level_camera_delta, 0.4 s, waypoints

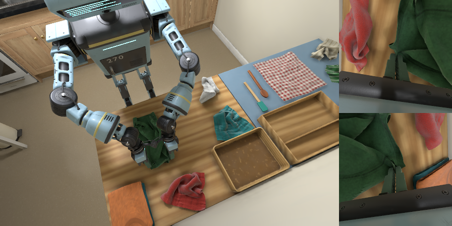R -152 857 154, 29 85 -43, 25 -50 -83, 4. L -32 860 199, 8 86 -51, -39 50 78, 4. Base. Camera 1704, -4 88 47, 100 5 0

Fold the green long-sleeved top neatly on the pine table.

R500500500500500500496 L500500500499500500502 B500500500
